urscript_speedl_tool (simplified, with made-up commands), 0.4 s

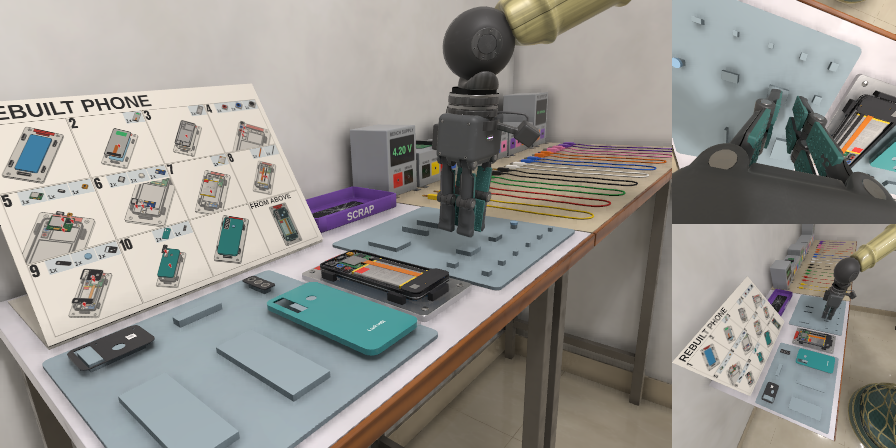R 165 200 639, -7 100 6, -70 -1 -72, 18. Camera 1140, -2 29 96, 100 7 0

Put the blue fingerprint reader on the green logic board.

speedl(in_tool([-0.014, -0.225, 0.002, 0.00, 0.02, 0.00]), a=5)
rq_move(215)
